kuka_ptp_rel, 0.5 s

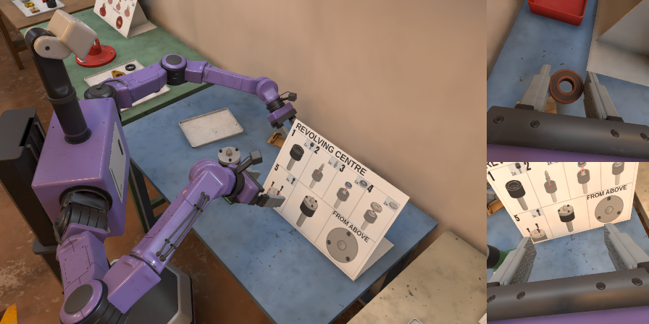R joints 145 70 57 126 74 61 17, 523 -197 1102, 69 33 -64, 43 -90 0, 94. L joints 88 44 82 65 117 49 -65, 712 205 893, 45 -62 -65, -81 -59 0, 46. Torso joints 679. Base. Camera 377 -863 1883, 9 70 -71, 99 -14 -1

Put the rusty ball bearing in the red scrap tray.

R: PTP_REL {A1 0.40, A2 0.69, A3 -0.21, A4 0.36, A5 -0.50, A6 0.60, A7 0.01}
L: PTP_REL {A1 0.50, A2 7.58, A3 -0.55, A4 5.44, A5 -0.83, A6 -1.38, A7 1.99}
L: GRIP(35.6)
SET_base({forward 0.0, left 0.0, turn_left -4.15})
